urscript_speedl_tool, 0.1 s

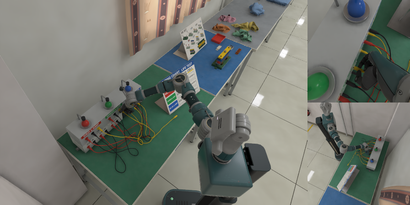R -178 1122 862, -63 75 -20, 46 57 68, 0, tips 16 36 105, 19 57 108, 6 45 63, -10 43 56, -22 41 51. Base. Camera 1249, 4 76 65, 100 -5 0

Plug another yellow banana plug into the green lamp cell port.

speedl(in_tool([0.003, 0.002, 0.005, 0.00, 0.00, 0.00]), a=5)
rq_move(255)
set_thumb([-0.017, 0.004, -0.014])
set_index([-0.010, 0.001, 0.010])
set_middle([0.000, 0.000, 0.000])
set_ring([0.000, 0.000, 0.000])
set_little([0.000, 0.000, 0.000])
set_base([0.000, 0.000, 0.00])
